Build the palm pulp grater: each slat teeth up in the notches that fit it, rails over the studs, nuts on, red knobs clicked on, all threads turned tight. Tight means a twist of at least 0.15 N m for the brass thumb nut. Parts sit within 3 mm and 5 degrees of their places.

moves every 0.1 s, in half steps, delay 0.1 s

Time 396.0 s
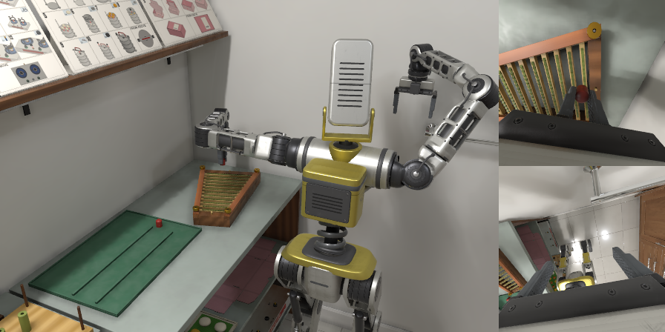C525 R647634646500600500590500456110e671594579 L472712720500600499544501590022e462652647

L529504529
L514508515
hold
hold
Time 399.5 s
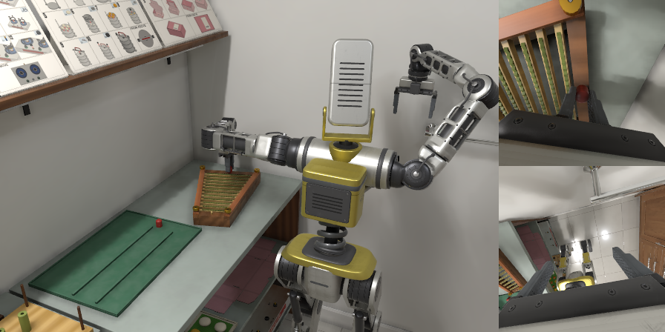C525 R647634646500600500590500456110e671594579 L478725725500600500544500590032e467658655

hold
L500498500
L500492500
L500486500
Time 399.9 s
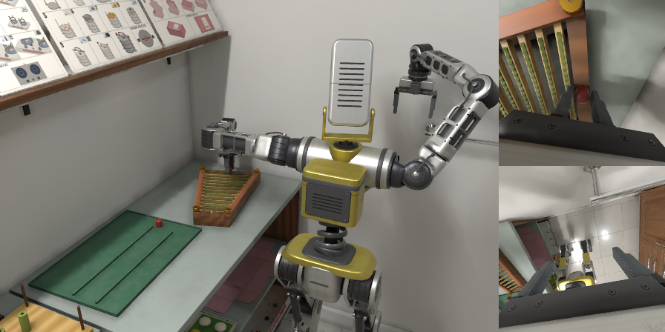C525 R647634646500600500590500456110e671594579 L478725725500600500544500590032e466658655

L500478500
L500472500
L500476500
L500486500
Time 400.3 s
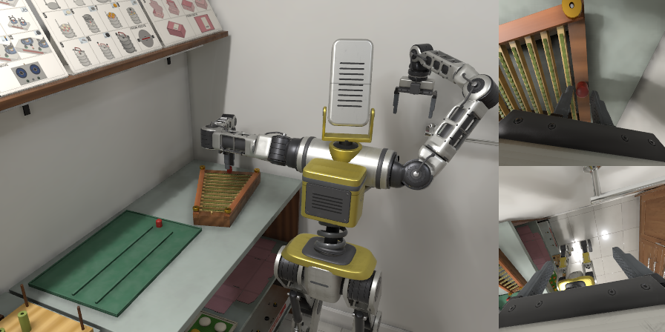C525 R647634646500600500590500456110e671594579 L478720725500600500544500590032e466657654

L500494500
hold
hold
L500500500500500500468
hold
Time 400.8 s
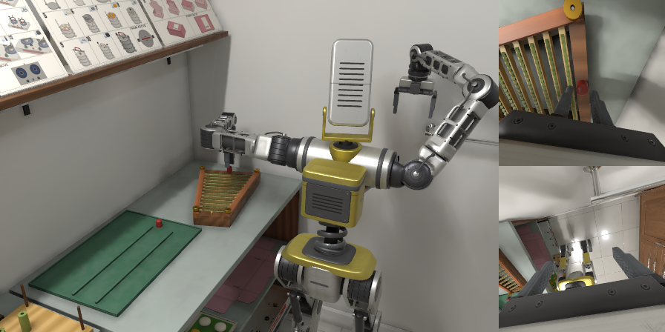C525 R647634646500600500590500456110e671594579 L478719725500600500544500590032e466656654

hold
hold
L500502500
L500508500
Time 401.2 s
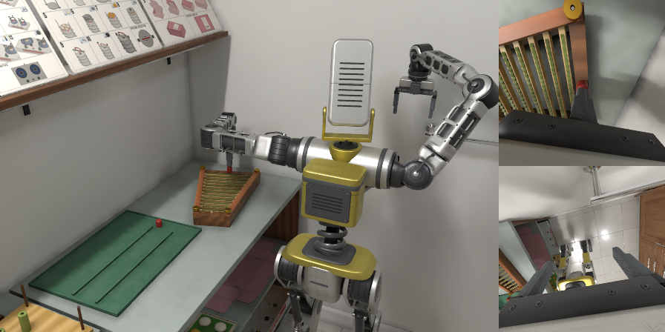C525 R647634646500600500590500456110e671594579 L478719725500600500544500590000e466656654

L498516499
L500518500
L498524499
hold
